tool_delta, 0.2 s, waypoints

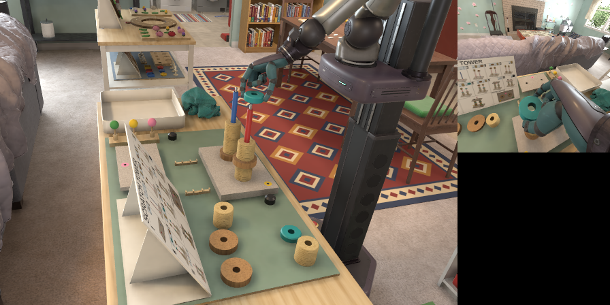R 108 422 1044, -18 88 -44, -93 0 38, 35, tips 15 13 124, 15 81 125, 6 45 63, -10 43 56, -22 41 51. Base. Camera 773, 4 51 86, 100 -8 0

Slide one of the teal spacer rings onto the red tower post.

R476515489498500504485t501513498i501486498m500499501r500500500l500500500 B500500500
